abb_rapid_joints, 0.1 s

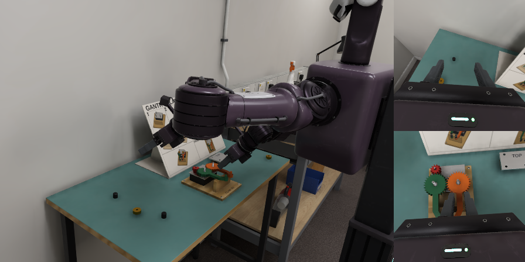R joints 27 14 -66 115 -25 -93 -97, 408 80 86, 60 11 -79, 18 -98 0, 20. L joints 142 83 -144 135 -67 -46 -23, 476 371 209, 70 32 -64, 42 -91 0, 65. Torso joints 737. Base. Camera -265 914 604, 66 -67 -35, -69 -72 6
T_ROB_R: MoveAbsJ [27.4,14.3,-66.4,115.4,-24.7,-92.5,-96.9], vmax, fine, tool0;
T_ROB_R: g_MoveTo 19.8;
T_ROB_L: MoveAbsJ [141.5,83.2,-144.0,135.4,-66.9,-45.8,-22.8], vmax, fine, tool0;
T_ROB_L: g_MoveTo 65.0;
Set_torso [737.0];
Set_base [0.0,0.0,0.0];

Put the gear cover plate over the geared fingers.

T_ROB_R: MoveAbsJ [24.3,11.5,-60.3,118.4,-26.0,-96.6,-102.3], vmax, fine, tool0;
T_ROB_R: g_MoveTo 59.8;
T_ROB_L: MoveAbsJ [141.5,83.1,-144.0,135.4,-66.9,-45.8,-22.7], vmax, fine, tool0;
